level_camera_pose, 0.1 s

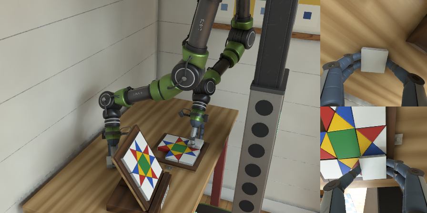R 175 803 1285, 1 100 -3, 37 2 93, 53, tips 0 -36 146, 12 35 146, -12 35 147. L -162 824 1167, 0 100 0, 17 0 -98, 54, tips 0 36 145, 12 -35 146, -12 -35 146. Base. Camera 846, 1 45 89, 100 -3 0
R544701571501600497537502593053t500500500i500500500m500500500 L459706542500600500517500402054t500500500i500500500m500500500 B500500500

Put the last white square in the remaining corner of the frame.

R544702572498599490537510592038t500504500i500497500m500498500 L459705542500600500517500401039t500494499i500505499m500506499
